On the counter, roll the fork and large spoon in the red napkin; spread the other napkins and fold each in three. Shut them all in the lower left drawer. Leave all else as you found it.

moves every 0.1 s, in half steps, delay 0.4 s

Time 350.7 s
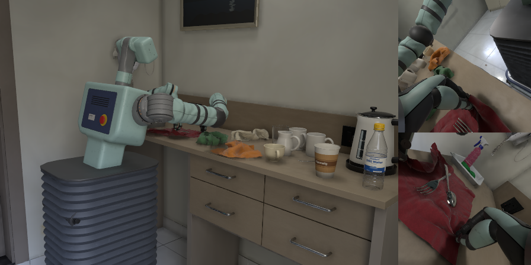C511 R509597754498600502442497581000t513534604i518541605m504537605e520563663 L473589728491599511439486578000t512463605i518459605m504459606e400561772

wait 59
L498496494500496500500
L496496490499494498500
L494498481499492498500
L493498477497488497500
L492496472497488497500
L491496471497488497500
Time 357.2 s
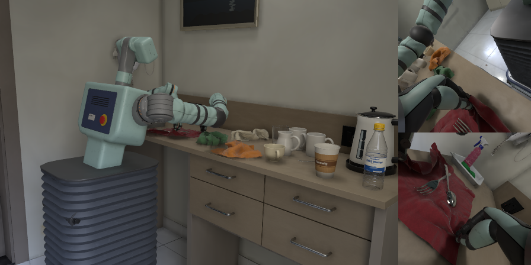C511 R509597754498600502442497581000t513534604i518541605m504537605e520563663 L472589728491599511437486577000t512463605i518458605m504459606e400561772

L492498472497486497500
L491500474496486498500
L492504475497486497500
L492508475496484495500
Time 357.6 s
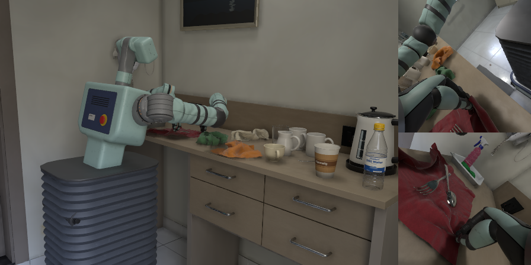C511 R509597754498600502442497581000t513534604i518541605m504537605e520563663 L471589723492599508431489572000t512463605i518458605m504459606e399561772

L492510475496484495500
L492512475496484495500
L492512475497484497500
L492512475497484497500
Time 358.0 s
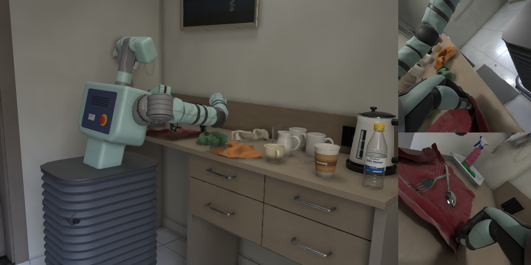C511 R509597754498600502442497581000t513534604i518541605m504537605e520563663 L469590717494600505423492564000t512463605i518458605m504459606e398563772

L492512475496484495500
L492510475496486495500
L493506480497490497500
L494504484499494498500
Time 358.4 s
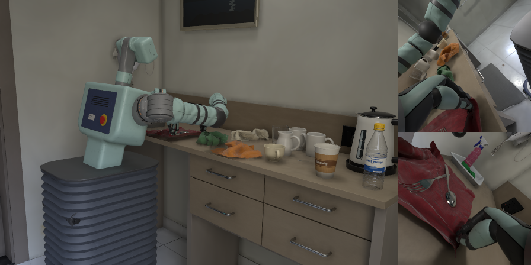C511 R509597754498600502442497581000t514534604i518541605m504537605e520563663 L468593713496600503417495555000t512463605i518458605m504459606e397565772

hold
hold
hold
hold
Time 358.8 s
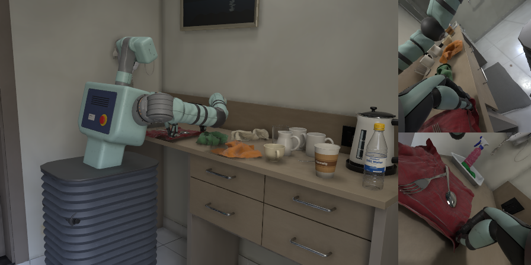C511 R508597753498600502442497581000t514535604i518541605m504536604e520563663 L467596709500600500411499545000t512463605i518458605m504459606e397568771

L498500494t504474488i498517492m500508495
L500502497t502493496i500500499m500496498
L502502499t501515500i501485500m500486500
L502500499t502521500i501480500m500482500
L500500497t502523499i500480499m501484500
Lt500518499i499483498m501487500
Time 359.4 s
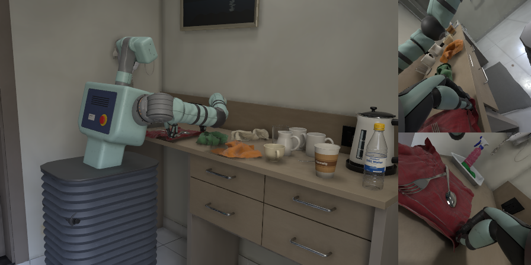C511 R508597753498600502442497581000t514535604i518541605m504536604e520563663 L468596709500600500410500544000t511463605i518458605m503459606e397569771

Lt500508499i499494499m501493500
Lt499502500i499500500m500497500
Li500503501
hold
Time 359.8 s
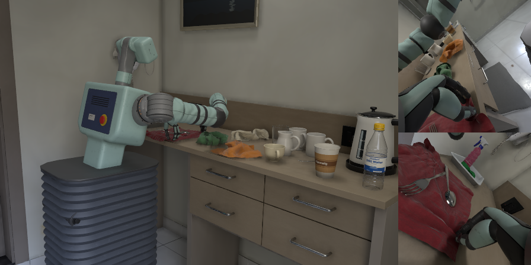C511 R509597754498600502442497581000t514535604i518541605m504536604e520563663 L468597709499600500411500545024t513478605i518441606m503443605e397569771

hold
hold
hold
hold
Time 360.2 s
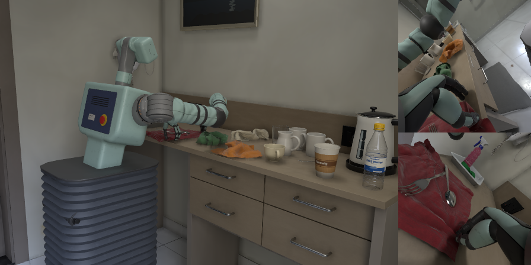C511 R509597754498600502442497581000t514535604i518541605m504536604e520563663 L468597709499600500411500545038t513486604i517435605m503436605e397569771

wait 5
L500490497t500498500i500501500
L499480498t501492499i500505499m500503499
L498466501t500498500i500502500m500501500
L499456508t500492499i500505499m500503500
L501454523500502500500t500503501i500499501m500500501e491476508
L500460537500506500500i500499500
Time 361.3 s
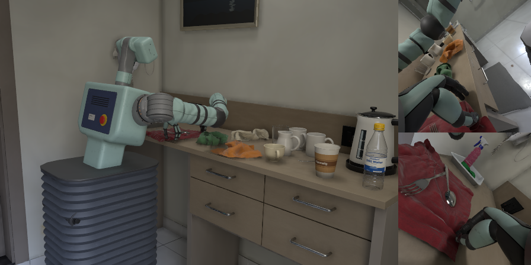C511 R509597754498600502442497581000t514535604i518541605m504536604e520563663 L468595709499600500411499545034t513483604i517437605m503437605e398568771

L499472554500508500500
L499482567500508500500t500502500
L499486572502508499500
L499488572500508500500
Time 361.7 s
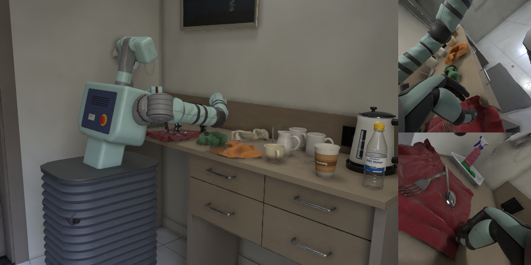C511 R509597754498600502442497581000t514535604i518541605m504536604e519563663 L468587714499600500412500547030t513482605i517439605m503438605e396562773

L501488571500508500500
L501488571503508500500
L501486571503508500500
L501488571500508500500
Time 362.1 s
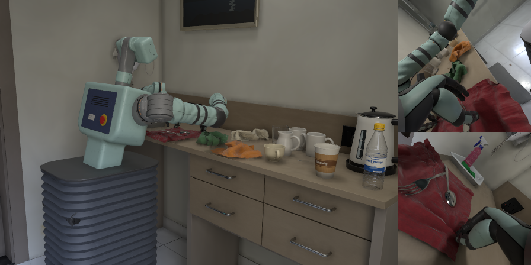C511 R509597754498600502442497581000t514535604i518541605m504536604e520563663 L468584730500600499415500552033t513483605i517438605m503438606e387560774

L503494571500508500500
L505500570503508500500
L506508569503508500500
L509512569501508502500
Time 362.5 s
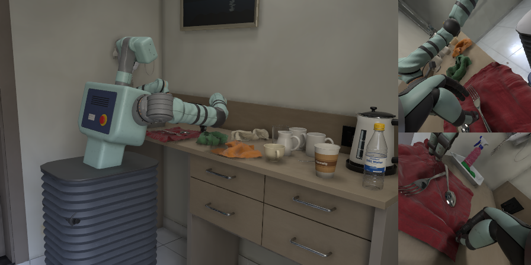C511 R509597754498600502442497581000t514535604i518541605m504536604e520563663 L469581747500600499418500558033t513483605i517438605m503438606e383558775

L511516567501508502500
L511518567502508499500
L511518567502508499500
L509516566503506500500
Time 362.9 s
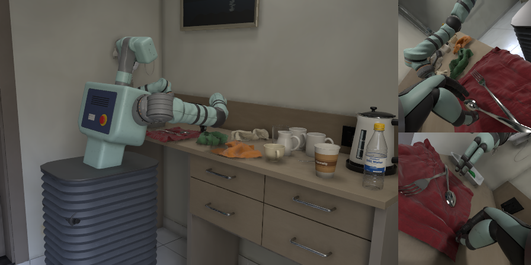C511 R509597754498600502442497581000t514535604i518541605m504536604e520563663 L470583763500600499422500563033t513484605i517438605m503438606e384559775

L509514559503506500500
L508510549503506500500
L506506532
L504502517
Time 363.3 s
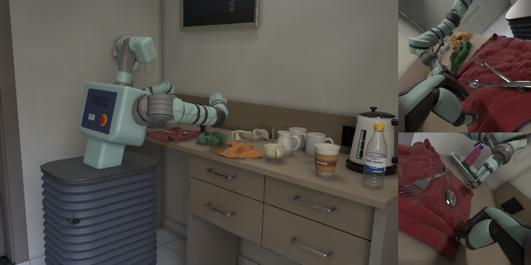C511 R509597754498600502442497581000t514535604i518541605m504536604e520563663 L472588779500600499426500568033t513484605i517438605m503438606e390561774

L501498507
hold
L499496496500502500500
hold
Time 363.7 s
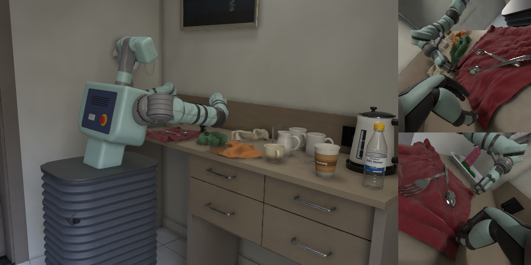C511 R509597754498600502442497581000t514535604i518541605m504536604e520563663 L474591787500600500428500570033t513484605i517438605m503438606e395561773

hold
L500502497
L500508497
L500512494
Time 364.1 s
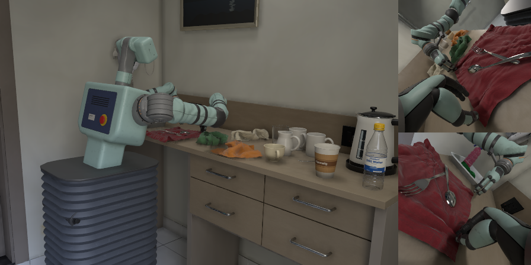C511 R509597754498600502442497581000t514535604i518541605m504536604e520563663 L474590788500600500429500570033t513484605i517438605m503438606e396560773

L500514494
L499514496
L499516496
L500516494
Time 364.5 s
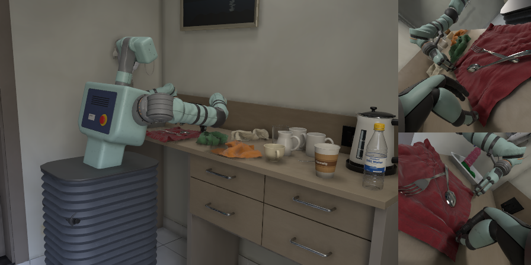C511 R509597754498600502442497581000t514535604i518541605m504536604e520563663 L474593788500600500429500570033t513484605i517438605m503438606e396562773

L502514496
L500512497
L499510496
hold
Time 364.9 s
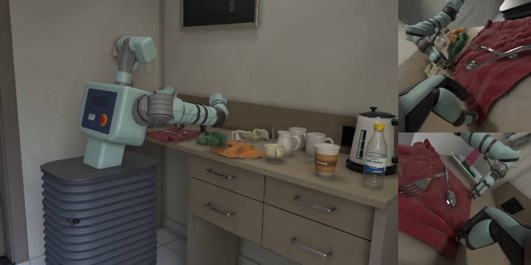C511 R509597754498600502442497581000t514535604i518541605m504536604e520563663 L474597787500600500429500570033t513484605i517438605m503438606e396564772

hold
Lm500499500
hold
Lt500496500i500502500m500502500
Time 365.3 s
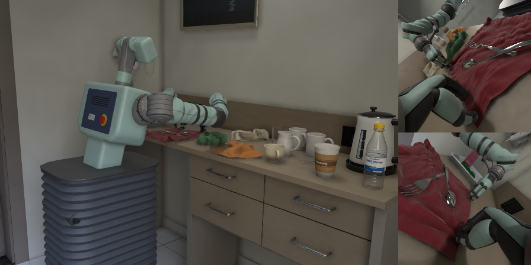C511 R509597754498600502442497581000t514535604i518541605m504536604e520563663 L474599787500600500429500570033t512484605i517438605m503439605e396565772

Lt500495500i500504500m500504500
hold
Lt500495500i500504500m500504500
Lt501495500i500504500m500504500
Li500504500m500504500
Lt501495500i500504500m500504500
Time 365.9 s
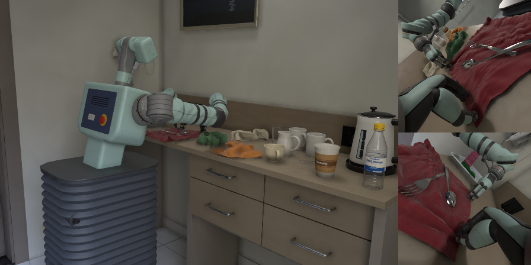C511 R509597754498600502442497581000t514535604i518541605m504536604e519563663 L474599787500600500429500570029t512482605i517440605m503441605e396565772

Lt500495500i500504500m500504500
Lt500495500i500505500m500504500
Lt500495500i500505500m500504500
Lt500495500i500506500m500504500
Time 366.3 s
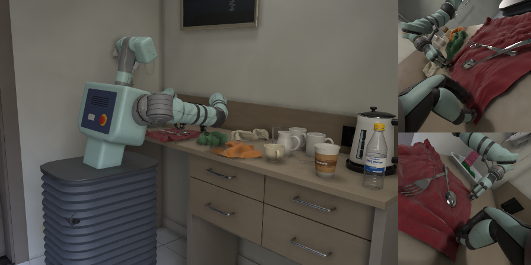C511 R509597754498600502442497581000t514535604i518541605m504536604e519563663 L474599787500600500429500570022t512479605i517444605m503445605e396565772

Lt501495500i500506500m500505500
Lt500495500i500506500m500505500
Lt500495500i500502499m500505500
Lt500495500m500505500
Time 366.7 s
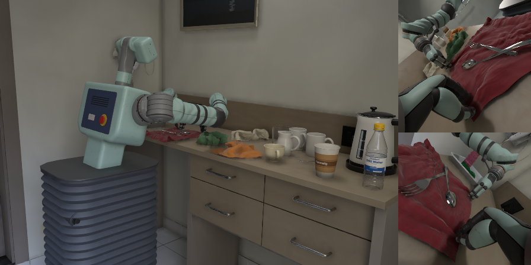C511 R509597754498600502442497581000t514535604i518541605m504536604e519563663 L474599787500600500429500570013t512474605i517448606m503450605e396565772

Lt500494500m500505500
Lt500494500m500506500
Lt500499499m500506499
Lt501487495i500507498m501505497
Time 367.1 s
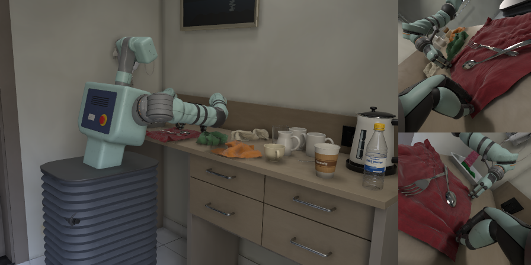C511 R509597754498600502442497581000t514535604i518541605m504536604e519563663 L475599787500600500429500570004t512469605i518450606m503455605e396565772

Lt502477490i499514495m501508495
Lt503469485i499518493m501511494
hold
hold
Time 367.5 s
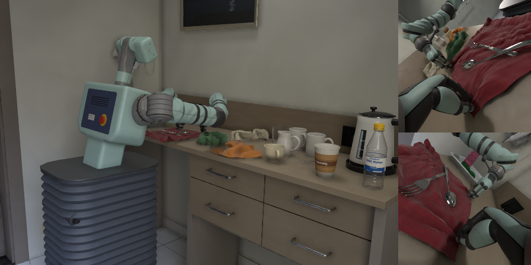C511 R509597754498600502442497581000t514535604i518541605m504536604e519563663 L474598787500600500429500570001t513468606i518451605m503458606e396565772

Li500514493m499509495
hold
hold
hold
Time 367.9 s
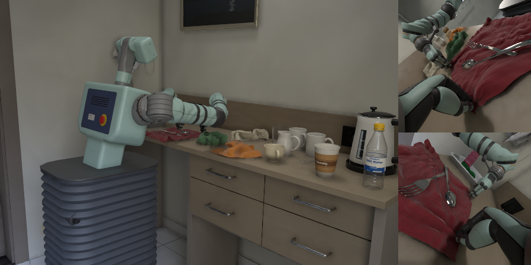C511 R509597754498600502442497581000t514535604i518541605m504536604e519563663 L474599787500600500429500570000t513466605i516455604m506460605e396565772

hold
hold
hold
hold
hold
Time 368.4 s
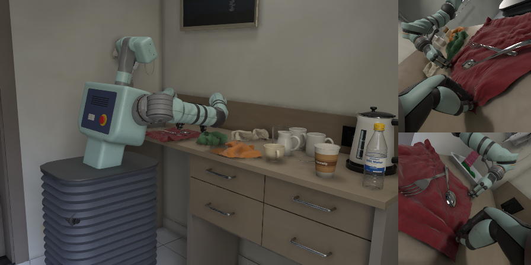C511 R509597754498600502442497581000t514535604i518541605m504536604e519563663 L474599787500600500429500570000t513465605i518455604m504460605e396565772

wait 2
R499494496502500499500 L497502497502500499500
R496492495 L496496495
R495488494505498496500 L493488495505500496500
R492482491506496492500 L491478492508500493500t503473486
R490478488506496492500 L488470489508500493500
R487476485508496493500 L487468488506500492500
R487476485508498493500 L487470485508500491500
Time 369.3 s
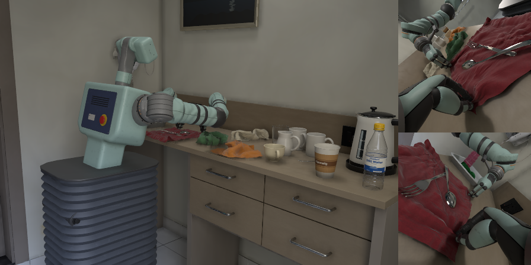C511 R508596753499600503441497581000t514535604i518541605m504536604e520563663 L474598787501600501429500570000t513464604i519455604m504461605e395565772

R487476485509500492500 L487472485508500491500
R486474483508500491500 L485474486506500492500
R484474485506498492500 L487474485508500493500
R486474483509500492500 L486472483509500492500
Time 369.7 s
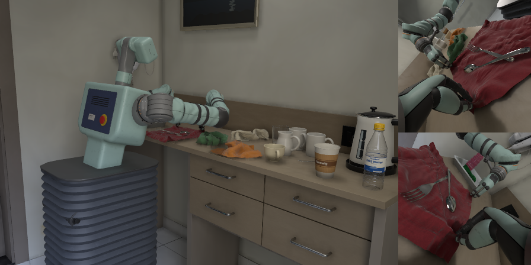C511 R506591751506599510439496579000t514535604i518541605m504536604e523562658 L471592785508599508429500570000t512463604i519455604m504461605e387564774

R486476483509500492500 L484474482508500491500
R484478482508500491500 L483476483508500491500
R480480480508500491500 L481480482508500491500
R479484479508500493500 L480484480508500491500
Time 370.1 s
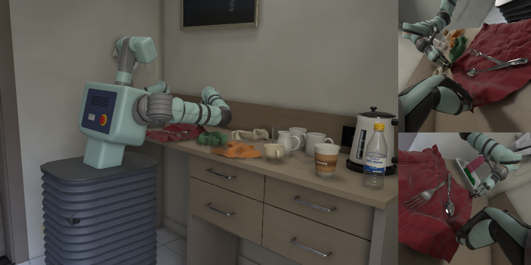C511 R503587749512598515438495579000t514535604i518542605m504536604e525561656 L469587783513598513429500570000t513463604i519455604m504461605e382563774

R479486479508500493500 L479486479509500492500e475510495
R480486477508500491500 L480486477508500493500t504480489e478508496
R482486479506498492500 L482488479506500492500i498510495
R487490485506498495500 L487490485
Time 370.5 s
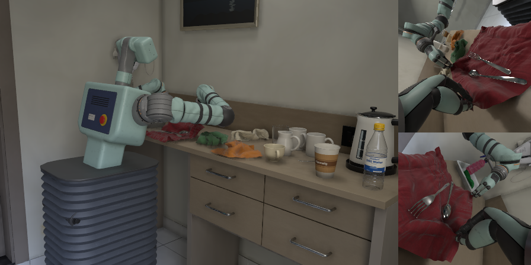C511 R499582745519596522438494578000t514535604i518542605m504536604e528559651 L465582779521596520429501570000t512458602i518458603m504462604e373562774

R492494491 L491492489503502497500m501506496
R498496494502500499500
R499496496
Lt501487493i497508496m498504497
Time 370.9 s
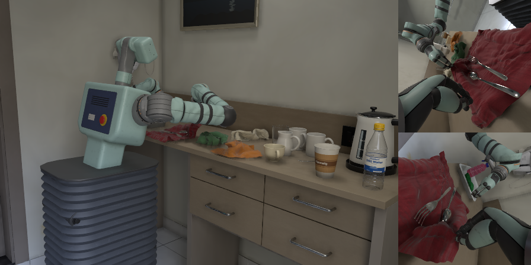C511 R495580741525593527437494578000t514535604i518542605m504536604e530559649 L461580775526593525428501570000t512455601i519459603m504461605e367563773

Lt499494496i498503499m498501499
Lt498503499i499498501m498498501
Lt499507501i500496502m499496502
L503498500498500501500t499515503i501491503m498490503
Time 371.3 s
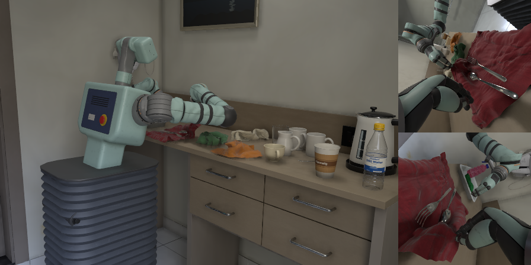C511 R495580741525593528437494578000t514535604i518542605m504536604e530559648 L461580775527593526429501571000t514454601i520459603m505462603e366563772

L507498502495500504500t498528504i501480504m498477504
L514498507494498508500t498534503i501475502m498472503
L516500510492498509500t499529501i501480500m500479500
L519500510492500509500i499488499m502486499
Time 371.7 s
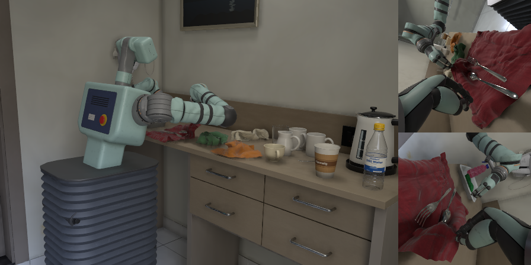C511 R495580741525593528437494578000t514535604i518542605m504536604e530559648 L461580775527593525429501571000t512456600i520455605m503461603e367563773

L520500511491500511500t501508500i498494499m502492499
L520500511491500511500i498498499
L519500510491500511500
L519500510491500511500i499500499
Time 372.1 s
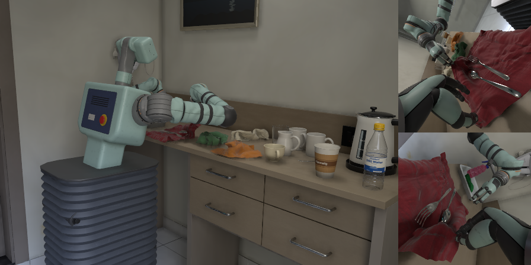C511 R495580741525593528437494578000t514535604i518542605m504536604e530559648 L464581777521596520429501570042t511488604i521432607m502435606e371562773

L519502510491500511500t501499501i499500499
L519508510492500509500
L518514511492500509500
L518518511491500511500t501500500
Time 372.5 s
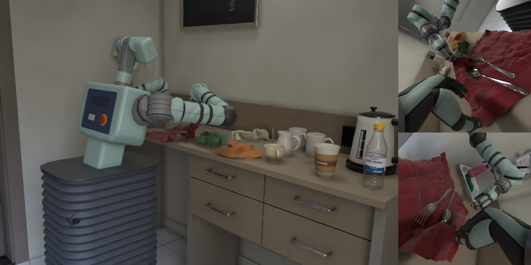C511 R495580741525593528437494578000t514535604i518542605m504536604e530559648 L468582780513598513429500570051t511493604i519429606m503429606e380561774

L518518508491500511500
L514512507492500507500
L508506503
L503500500500498503500
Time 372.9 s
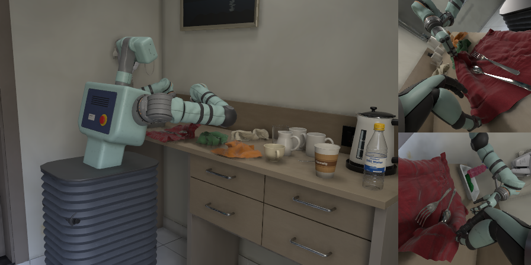C511 R495580741525593528437494578000t514535604i518542605m504536604e530559648 L472585783505600505429500570050t512492605i518429605m503429606e388560774

L500498497501498502500
hold
hold
L499502498
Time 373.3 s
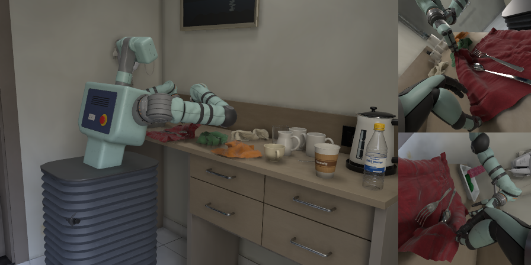C511 R495580741525593528437494578000t514535604i518542605m504536604e530559648 L475588784500600500429500570051t513492604i518429605m503429606e395560773

L499508498
L497514497
L499518496
L500520497
